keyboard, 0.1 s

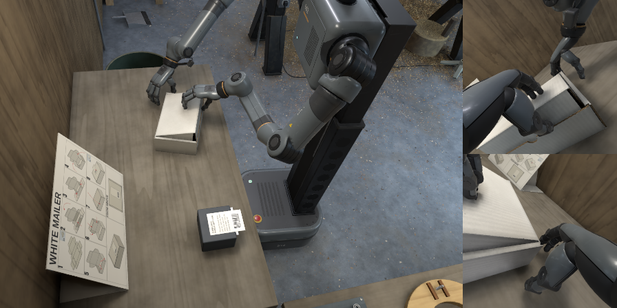R -179 1066 1109, 10 98 -18, -74 -5 -67, 70, tips 16 3 124, 27 90 125, 6 90 125, -16 90 121. L -45 996 1011, -35 94 2, 94 35 -4, 59, tips 16 -10 124, 27 -85 125, 6 -86 125, -16 -83 121. Base. Camera 1105, 8 79 61, 99 -10 0

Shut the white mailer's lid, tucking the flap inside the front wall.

L> d1 f3 s1 l4 z2 index 0 -1 0
